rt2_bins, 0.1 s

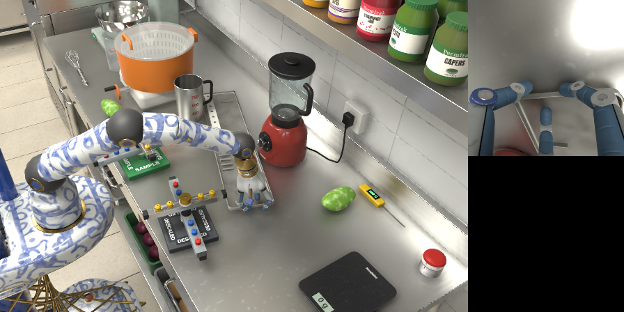R 612 -259 20, 21 -7 -98, -45 88 -16, 41, tips 0 -29 146, 22 16 146, -25 15 147. Base. Camera 26 -1113 1107, 38 65 -65, 87 -49 2

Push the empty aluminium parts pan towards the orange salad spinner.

0 128 127 128 128 128 128 179 128 128 128 129 127 129 128 128 128 128 128 128
